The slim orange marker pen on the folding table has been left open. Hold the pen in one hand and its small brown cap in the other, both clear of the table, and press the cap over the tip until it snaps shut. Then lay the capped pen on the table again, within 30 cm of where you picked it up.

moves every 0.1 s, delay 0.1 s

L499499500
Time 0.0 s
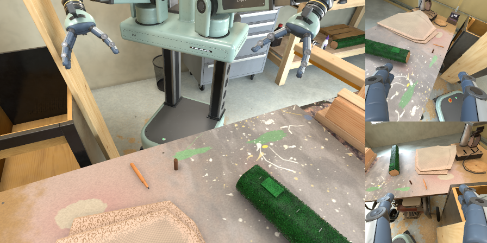C543 R428586415535557426407510465126t500425646i512574647m488574647e418558482 L567585406441566453429486569126t500575645i512426647m488426647e588552453

hold
hold
R499499500
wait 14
R501501499t500501500i500499500m500499500 L498501498500501499500t500499500i500501500m500501500
R507506494499499500500t500512500i500488500m500488500 L489507488500506496500t500488500i500512500m500512500
R514513488498498501500 L479515477499512492500
R519518484497496501500t500511499i500489499m500489499 L471520469499516488500t500489500i500511500m500511500
R521521483497496502500t500507499i500490499m500490499 L467523467499518487500t500492499i500511499m500511499
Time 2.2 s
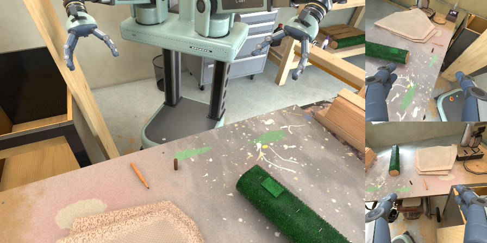C543 R430588414535557426407510464113t500434646i512564647m488564647e420559481 L564587403441568456433489573114t500566646i512435647m488435647e586553449

R522522484497496501500t500506500i500489500m500489500 L464523468498518487500t500494500i500511500m500511500
R522521485497497502500t500506500i500488500m500488500 L462523470498519487500t500494500i500511500m500511500
R522522486497497502500t500506500i500488499m500488499 L461522472497519487500t500494500i500512500m500512500
R522522487497497502500t500507500i500488495m500488495 L460522473498519487500t500493500i500512496m500512496
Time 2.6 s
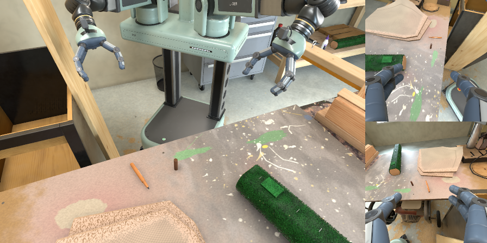C543 R438595408538555425409507459093t500442646i512552647m488552647e424566476 L553595392444576467449499586094t500558646i512447647m488447647e577555434

R523522487497497502500t500508500i500488490m500488490 L459522474497519488500t500492500i500512492m500512492
R523523488497497501500t500509500i500486485m500486485 L458522475497520488500t500492500i500513485m500513485
R523523489497497502500t500509497i500488488m500488488 L456522478497520488500t500491497i500511487m500511487
R523524490497497502500t500509493i500489493m500489493 L456522479497520488500t500491494i500510491m500510491
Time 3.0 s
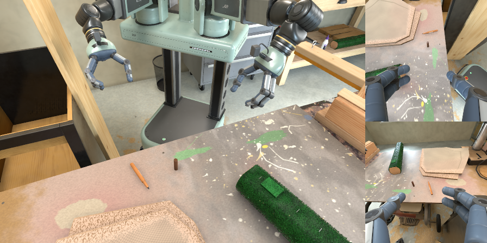C543 R446603403539553425410503456068t500451646i512536638m488536638e430573473 L539603384449583477470508595069t500550646i512463639m488463639e564558421

R523524492497497502500t500509490i500497498m500497498 L455521481496520489500t500491491i500503497m500503497
R524524492498498502500t500512486i500496499m500496499 L454521482496520489500t500489487i500505499m500505499
R524524493498498502500t500511490i500498500m500498500 L453520484496520489500t500489489i500504500m500504500
R524524494498498503500t500509494 L453520486496520489500t500491493
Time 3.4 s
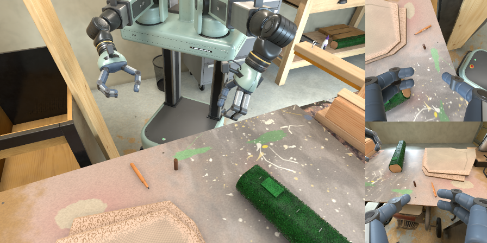C543 R453611400540551424412500453047t500463636i512527631m488527631e435580471 L525611377456588485495514599049t500537637i512471631m488471631e548561411

R523524495498498503500t500504500 L452520488496521490500t500493497
R523525496498497503500t500500503i500495499m500495499 L452520489496521490500t500503503i500502499m500502499
R523525497498497503500t500496501i500499500m500499500 L451520490496521490500t500498501i500507497m500507497
R523526498498498503500t500503498 L451520492495521490500t500498499i500500501m500500501
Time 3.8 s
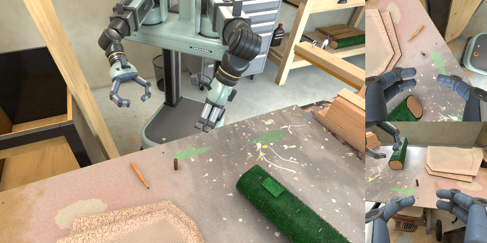C543 R462620398540551424413496451037t500471631i512525631m488525631e441586469 L509618373464593491521518596036t500528630i512475631m488475631e531564404

R523526499498498503500i500502500m500502500 L450519493495521490500t500496498i500499501m500499501
R523526500499498503500 L450518495495521491500
R522527500499498504500i500501500m500501500 L449518497496520491500i500498500m500498500
R520527500499498504500 L449518498495520491500
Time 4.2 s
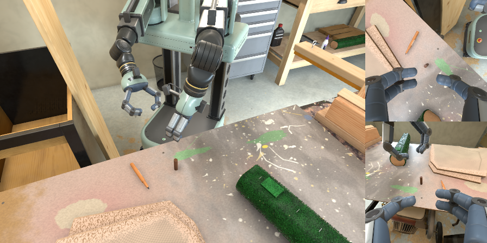C543 R469629397540551424415491449034t500473629i512525630m488525630e448594468 L492625371473596493546519587034t500527630i512476631m488476631e513568399

R516526499 L449517499495521491500
R512524498499499502500 L450518501495521491500
R508521496 L452520501496520492500
R506520495 L455523500496518493500
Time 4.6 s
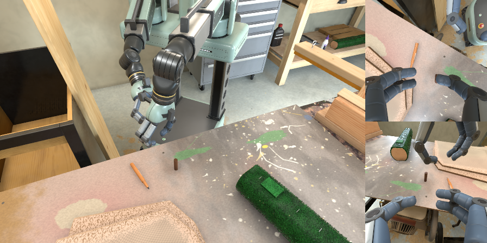C543 R475638397540551424416488447034t500474629i512525630m488525630e452601467 L476631370482598493567517572034t500526630i512475630m488475630e494573398

R503518494 L464524498497514494500
R502518493 L474525496498509496500
R502517493 L484525493
R502518493 L490526492499502499500
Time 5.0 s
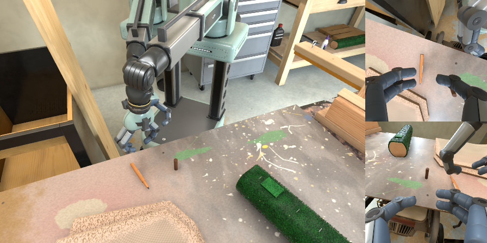C543 R477645395540551424416487447034t500474629i512525630m488525630e454606465 L463640370488599492580514559034t500526630i512475630m488475630e480579397

R501518493 L494526490
R501517493 L495525491
R500512495 L497518493
hold
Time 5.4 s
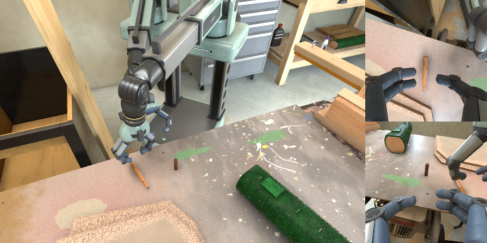C543 R477651392540551424416487447034t500474629i512525630m488525630e454611462 L460649367489599492581513557034t500526630i512475630m488475630e477587394

hold
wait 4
L500498500
R500498501
hold
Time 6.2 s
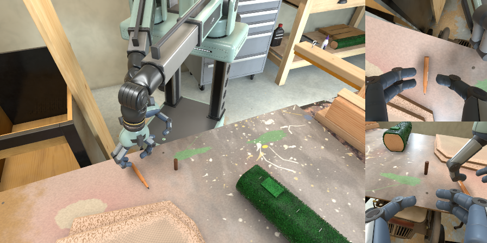C543 R477653391540552424416487447034t500474629i512525630m488525630e454613461 L460651366489599492581514557034t500526630i512475630m488475630e477589393

hold
R500499500
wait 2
L498511499t500497499i500501500m500501500
L497523497t500492497i500506498m500506498
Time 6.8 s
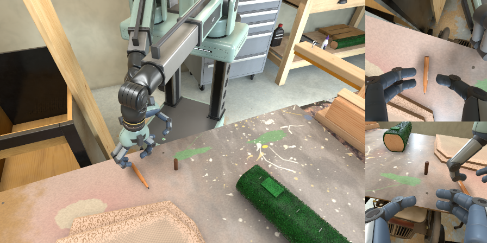C543 R477652392540552424416487447034t500474629i512525630m488525630e454612462 L460651366489599492581514557034t500526630i512475630m488475630e477589393

L497528496t500497499i500502499m500502499
L497524497t500493497i500506498m500506498
L498519498t500499501i500504501m500504501
L498516499
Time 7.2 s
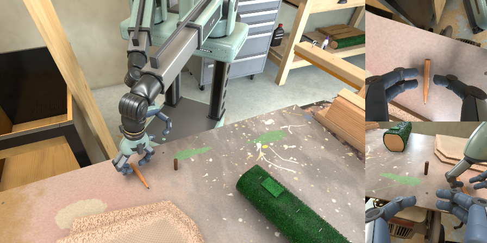C543 R477652392540552424416487447034t500474629i512525630m488525630e454612462 L459660364489599492581514557024t500520627i512479629m488479629e476595392

Lt500499502i500503501m500503501
L499505500t500498502i500504501m500504501
Lt500497501i500505501m500505501
Lt500497500i500505500m500505500
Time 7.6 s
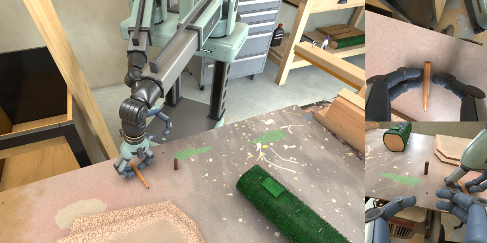C543 R477652392540552424416487447034t500474629i512525630m488525630e454612462 L458663364489599492581514557018t500518629i512484631m488484631e475599392

Lt500497500i500505500m500505500
Lt500497501i500505500m500505500
Lt500497501i500505500m500505500
Lt500497501i500505500m500505500
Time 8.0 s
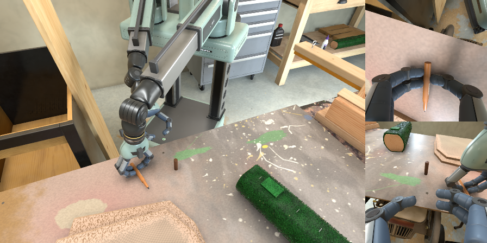C543 R477652392540552424416487447034t500474629i512525630m488525630e454613462 L458663364489599492581514557009t500515629i512489631m488489631e475599392

Lt500497498i500503498m500503498
Lt500490493i500508494m500508494
Lt500485488i500513490m500513490
Lt500485489i500513491m500513491
Rt500502500i500499500m500499500 L500495501t500484489i500514492m500514492
